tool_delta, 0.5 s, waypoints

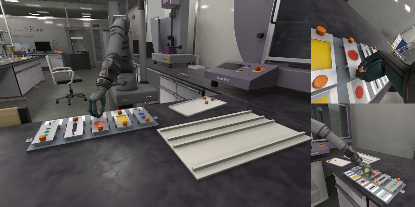R -242 274 619, -3 100 -6, -47 -6 -88, 10, tips 13 27 104, 18 50 106, 3 50 106. Base. Camera 1112, 0 35 94, 100 1 0

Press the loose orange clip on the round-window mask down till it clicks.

R500500498500500500512t500492500i500509500m501508500 B500500500
